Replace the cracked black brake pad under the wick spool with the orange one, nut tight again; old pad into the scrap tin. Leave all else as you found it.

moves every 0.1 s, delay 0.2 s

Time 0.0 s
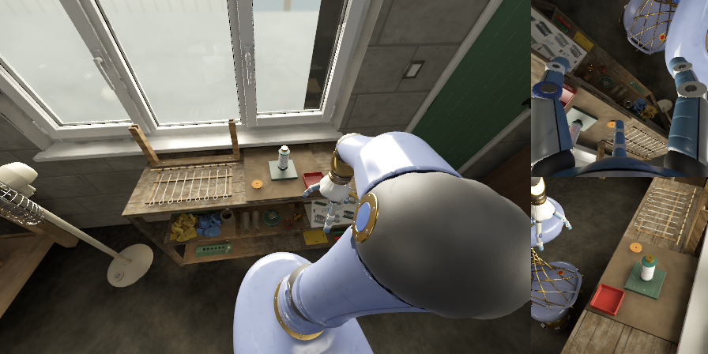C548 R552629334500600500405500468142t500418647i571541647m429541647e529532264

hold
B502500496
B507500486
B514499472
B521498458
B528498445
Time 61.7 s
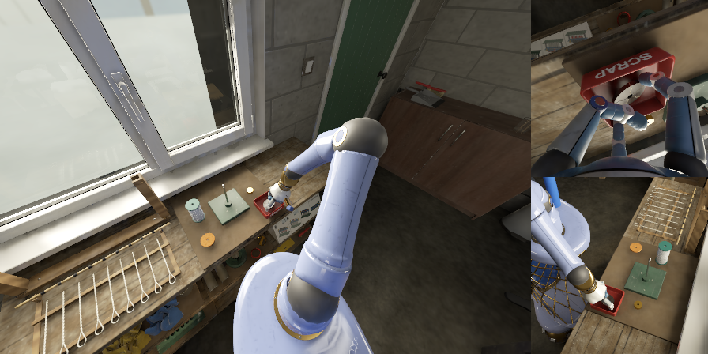C548 R509679371471596504405471514055t500528602i534520647m466517647e546554324

Ri507504501m493504501
Rt500500501i506503500m494504500
Ri503501499m497503499
Ri501501499
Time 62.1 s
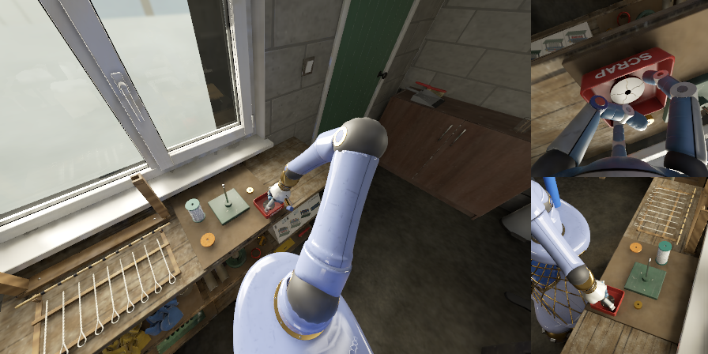C548 R509679371471596504405471514064t500528602i540523648m460521648e546554324

Ri500500499m500502499
hold
Rt500500499
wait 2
R500490500
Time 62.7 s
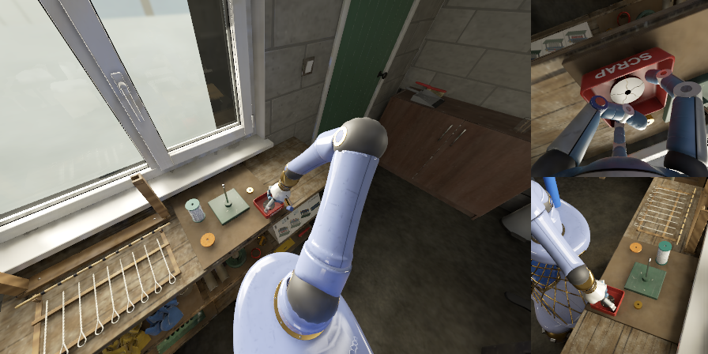C548 R509679371471596504405471514068t500528602i542524647m458524647e546554324

R499479500t500500501
R497472498500499501500
R494473496500497501500
R484483490500494503500t500500499
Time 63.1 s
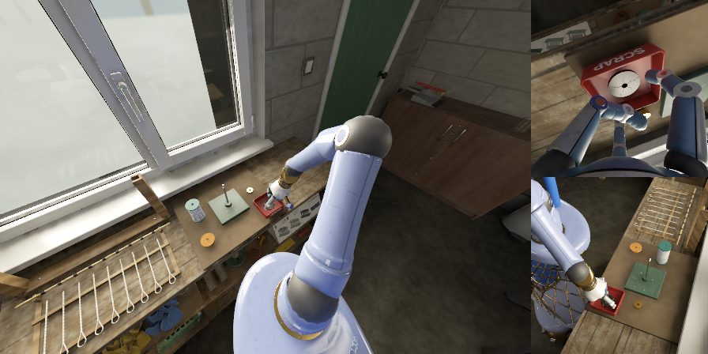C548 R509673371471596504405471514068t500528602i542524647m458524647e546551321

R473494483500490505500
R463500477500486507500t500499500
R456502473500483509500t500500501
R453502472499482509500
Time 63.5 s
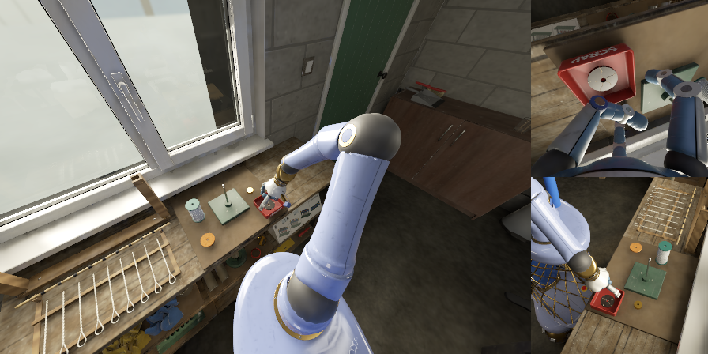C548 R500667366466594501406466503068t500528602i542524647m458524647e545548316

R452502472498482509500
R451503471498482509500
R451503471498482509500t500500499
R451503471497483509500
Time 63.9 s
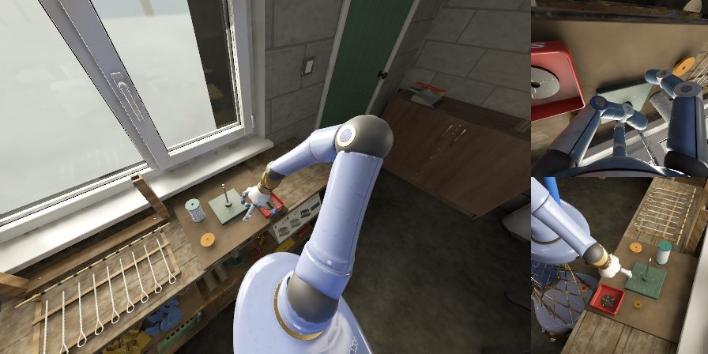C548 R480668354456589490413455480068t500528603i542524647m458524647e546551320

R452502472496483509500
R455502474496484508500
R461502478497486507500t500500501
R471501484498491505500
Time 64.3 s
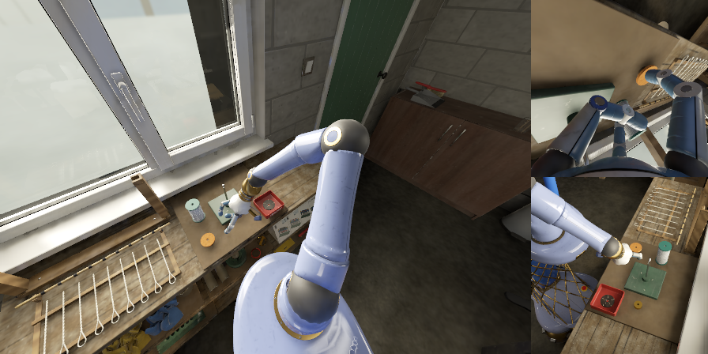C548 R460669341451583474426444462068t500528602i542524647m458524647e542558330

R482501489498495503500
R492500495499497502500t500500499
hold
R500500500t500499500
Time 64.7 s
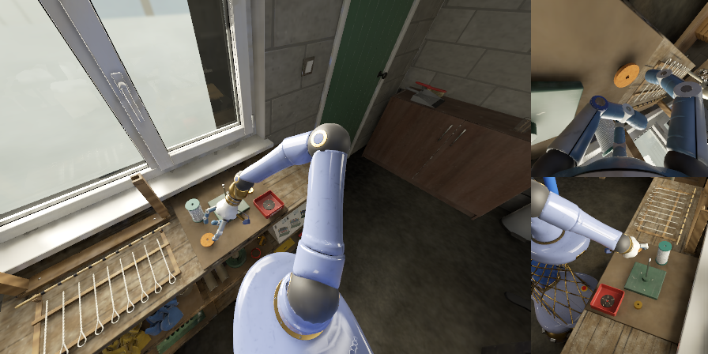C548 R449670335450579465435439455068t500529603i542524647m458524647e537564336

Rt500500501
hold
hold
R496505495
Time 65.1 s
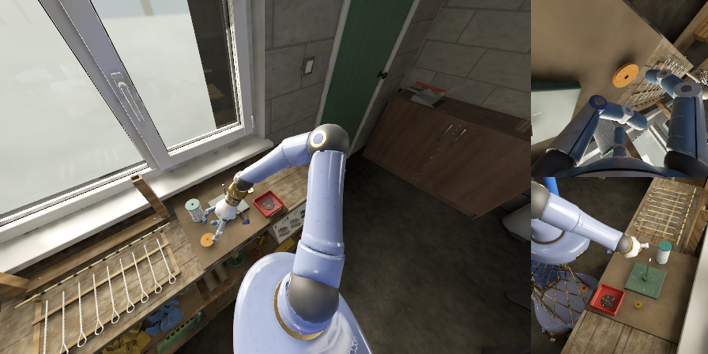C548 R448670335449579465435439455068t500528603i542524647m458524647e537565337

R492511491t500500499
R489518490
R491522491
R494521494
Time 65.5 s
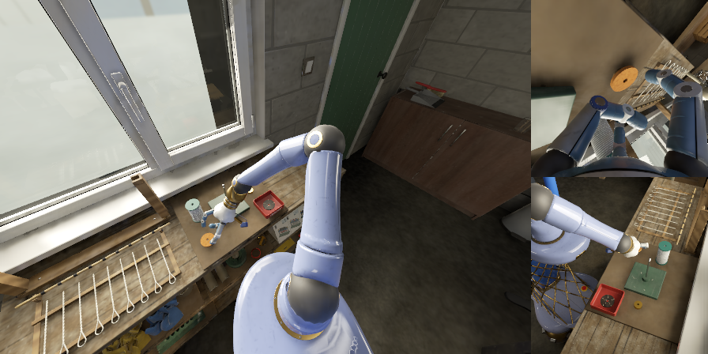C548 R446673332449579465435438455069t500529602i542524647m458524647e535566338

R498516497500500500500
R500508500
hold
hold
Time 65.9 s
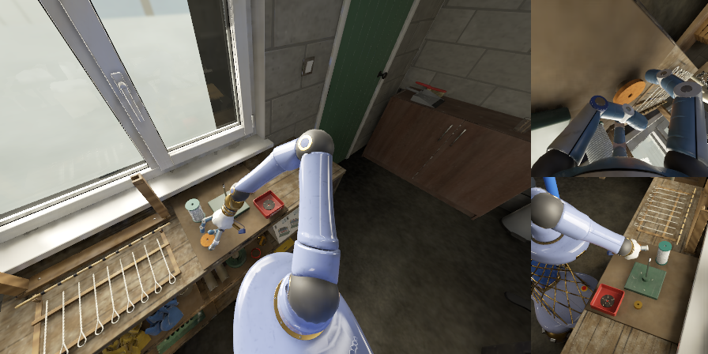C548 R444681330449579465436438455068t500528602i542524647m458524647e531572343

hold
Ri493496500m506496500
hold
Rm506496500
Ri494497500m506497500
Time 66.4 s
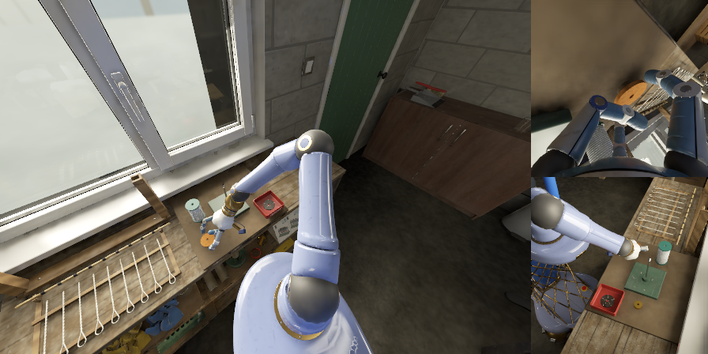C548 R444681330449579465435438455065t500528602i540523647m460523647e531573343

hold
Rm504498500
Ri495497499m506497499
Ri493496499m508497499
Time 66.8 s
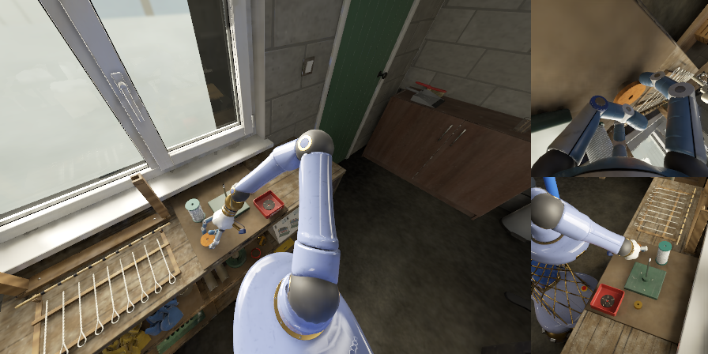C548 R444681330449579465435438455057t500528602i535520647m465520647e531573343

hold
Ri492497499m508498499
Ri492499498m509499498
Ri491500498
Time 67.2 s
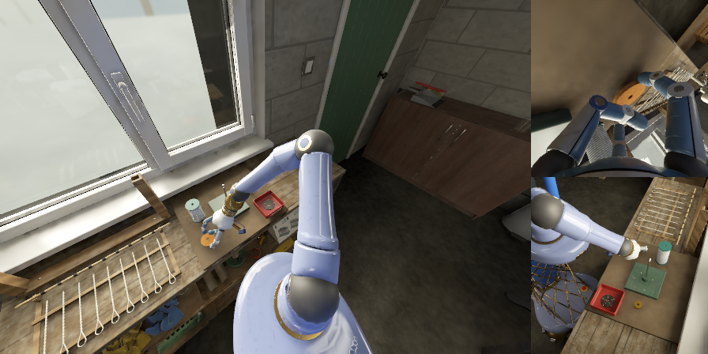C548 R444681330449579465435438455055t500528602i534518647m466519647e531573343

R500498500
R500490500
R500479500
R501465502
R501454504
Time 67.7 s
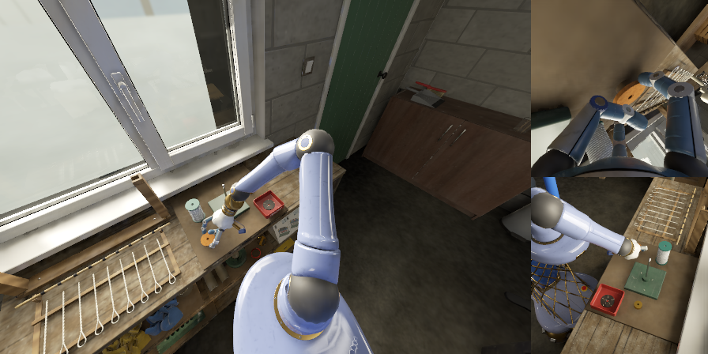C548 R444679330449579465435438455055t500528602i534519647m466519647e532571342

R503448508
R505447513
R508453526
R512462538
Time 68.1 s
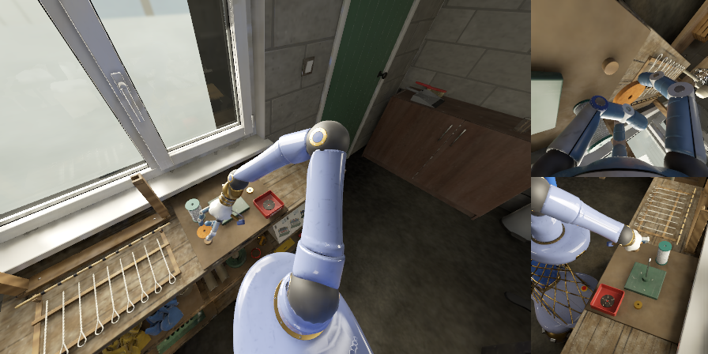C548 R445662332450579465435439455055t500528602i534519647m466519647e536560333

R516472548
R518480553
R518483555
R517485553
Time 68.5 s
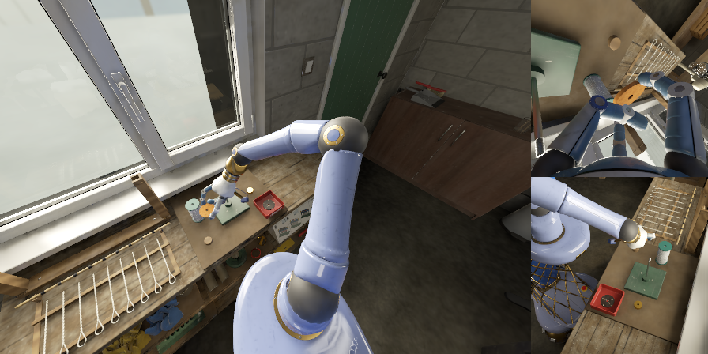C548 R450645346450579465435439455055t500528602i534519647m466519647e540556328

R515489545
R512494535
R507502522
R503509511
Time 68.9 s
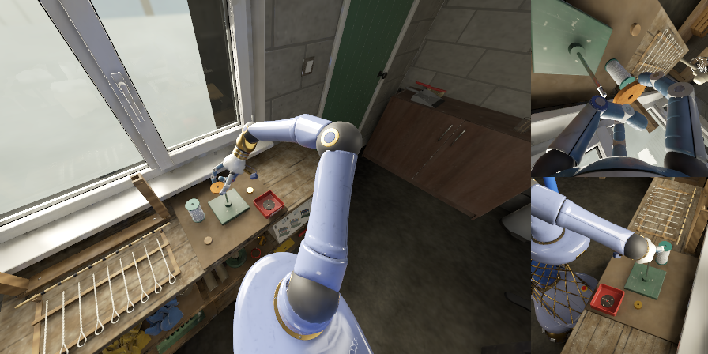C548 R457639368449579465435438455055t500528602i534519647m466519647e541562334

R501508504
hold
hold
hold
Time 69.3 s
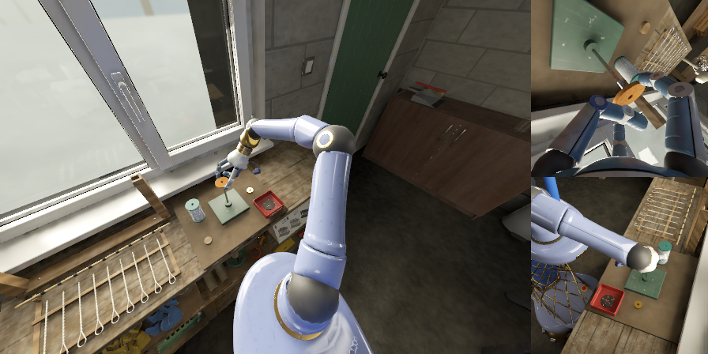C548 R459641374450579465435438455055t500528602i534519647m466519647e540566337

hold
R501501499
R502502499
R502503499
R501504500
R500504500
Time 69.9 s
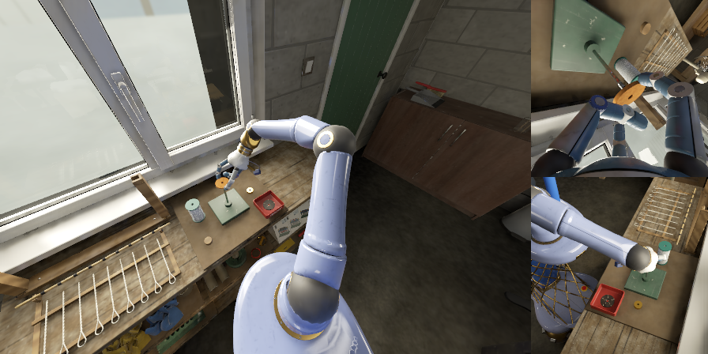C548 R459642373450579465435438455055t500528602i534519647m466519647e541566337

R500504500
R500505500
R500505500
R500505500
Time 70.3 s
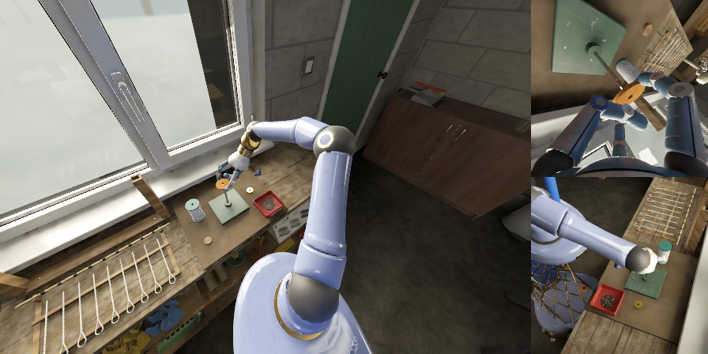C548 R459643373449579465435438455055t500528602i534519647m466519647e541566337

R500504500
hold
R500501500
hold
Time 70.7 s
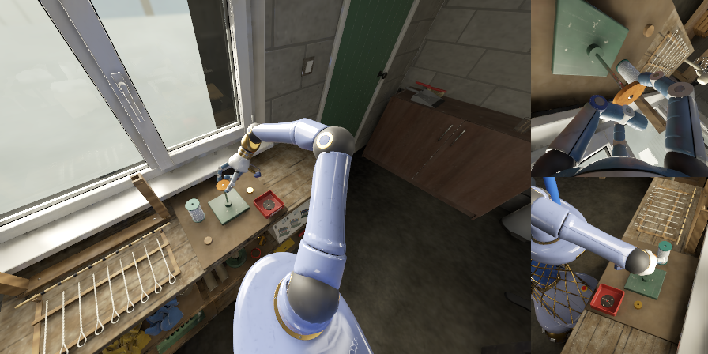C548 R459645373449579465435438455055t500528602i534519647m466519647e541567338

hold
R500508500
R500517500
R500525500
R500529500
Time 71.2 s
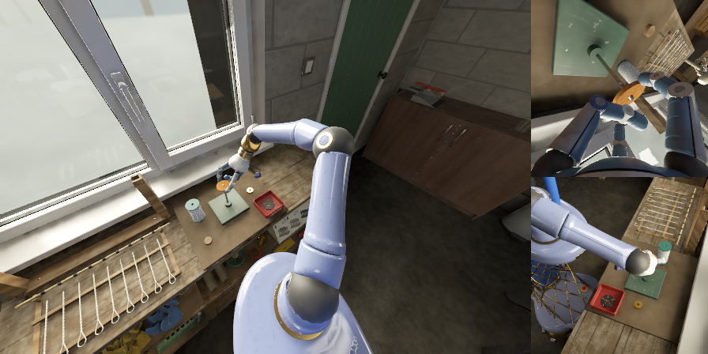C548 R459647373450579465435438455055t500528602i534519647m466519647e541568338

R500531500
R501532500
R501532500
R500531500
